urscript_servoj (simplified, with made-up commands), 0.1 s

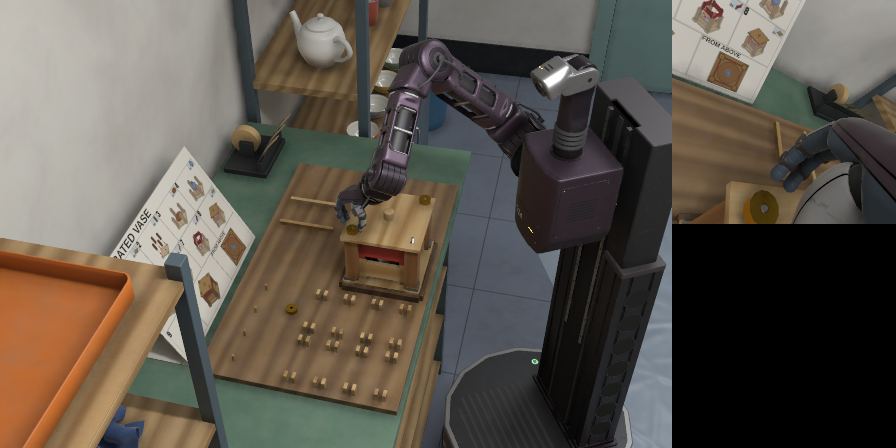R joints 137 11 -137 104 105 -78 133, 488 -101 206, 0 -1 -100, 46 -89 0, 34, tips 12 16 104, 20 63 105, 6 63 105, -8 34 53, -18 33 49. Torso joints 614. Base. Camera 828 1266 1468, -16 -73 -67, -97 25 -4
servoj([2.3972, 0.1834, -2.3945, 1.8217, 1.8278, -1.3661, 2.3264])
rq_move(146)
set_thumb([0.012, 0.016, 0.104])
set_index([0.020, 0.063, 0.105])
set_middle([0.006, 0.063, 0.105])
set_ring([-0.008, 0.034, 0.053])
set_little([-0.018, 0.033, 0.049])
set_torso([0.614])
set_base([0.000, 0.000, 0.0000])

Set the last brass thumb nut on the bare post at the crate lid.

servoj([2.4334, 0.1923, -2.3802, 1.7979, 1.8607, -1.3979, 2.2739])
rq_move(145)
set_ring([-0.008, 0.034, 0.054])
set_little([-0.018, 0.032, 0.050])
